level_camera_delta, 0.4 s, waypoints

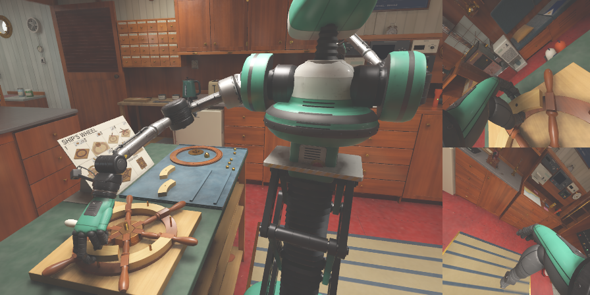R 549 86 1368, 0 100 0, 43 0 91, 96, tips 15 -12 123, 21 106 124, 4 106 125, -13 107 122, -28 104 102. L -327 465 536, 3 100 0, 23 -1 97, 29, tips 15 -23 124, 24 -67 125, 6 -68 125, -10 -43 56, -22 -41 51. Base. Camera 558, -1 34 94, 100 2 0

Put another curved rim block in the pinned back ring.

R500500500 L500515498500500500485t501481495i499509498m500510497r500501500l501500501
